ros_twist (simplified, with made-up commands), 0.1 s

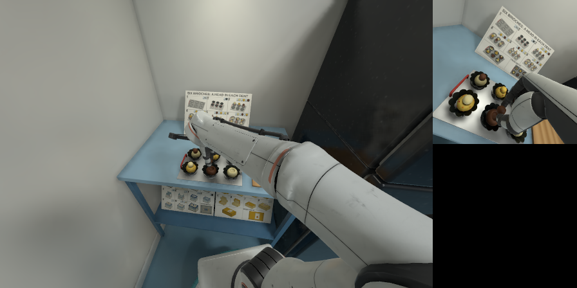R 500 85 958, -1 0 -100, 92 -40 -1, 8, tips 22 46 177, 22 87 178, 10 63 94, -14 59 84, -31 58 76. Base. Head -10 39. Camera 25 142 1441, 76 -14 -63, -17 -98 0

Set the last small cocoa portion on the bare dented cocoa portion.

twist: {linear: {x: -0.009, y: -0.021, z: -0.097}, angular: {x: 0.00, y: 0.00, z: 0.00}}
gripper: {position: 0.000}
thumb: {thumb_x: 0.000, thumb_y: 0.000, thumb_z: 0.000}
index: {index_x: 0.000, index_y: 0.000, index_z: 0.000}
middle: {middle_x: 0.000, middle_y: 0.000, middle_z: 0.000}
ring: {ring_x: 0.000, ring_y: 0.000, ring_z: 0.000}
little: {little_x: 0.000, little_y: 0.000, little_z: 0.000}
cmd_vel: {linear: {x: 0.000, y: 0.000}, angular: {z: 0.00}}
head: {pan: 0.00, tilt: 0.00}
